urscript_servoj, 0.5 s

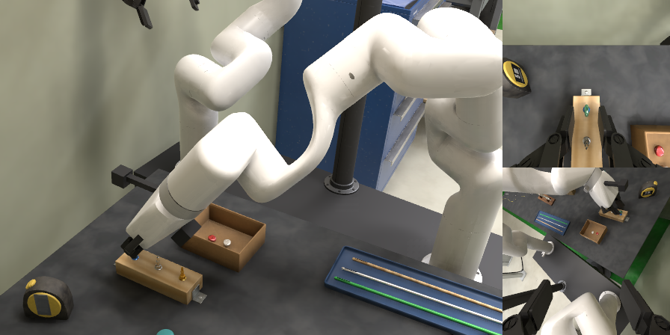R joints -19 -61 -8 128 35 109 -39, 226 -268 369, 25 59 -77, 54 -75 -39, 89. L joints 34 19 6 108 43 36 -78, 508 -113 82, 4 -58 -82, -100 -8 1, 34. Camera 1057 433 740, -71 -43 -55, -54 84 4
servoj([-0.3270, -1.0708, -0.1410, 2.2335, 0.6050, 1.9009, -0.6790]) # right
rq_move(0) # right
servoj([0.5912, 0.3354, 0.1027, 1.8765, 0.7435, 0.6196, -1.3597]) # left
rq_move(158) # left

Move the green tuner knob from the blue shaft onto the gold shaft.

servoj([0.5949, 0.3695, 0.1148, 1.8705, 0.7578, 0.5867, -1.3748]) # left
